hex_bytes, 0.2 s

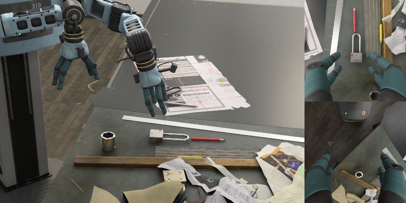R -229 700 1472, 0 100 0, 81 0 58, 112, tips 19 -66 131, 19 66 131, -19 66 131, -19 -66 131. L 37 762 1423, 29 96 -2, -7 0 -100, 67, tips 19 42 131, 19 -42 131, -19 -42 131, -19 42 131. Camera 889, 1 47 88, 100 -2 0

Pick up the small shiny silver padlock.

8087F98EF8008008000008008008008008008008008008008008008007B07FD8ED80080080065B800800800800800800800800800800800800
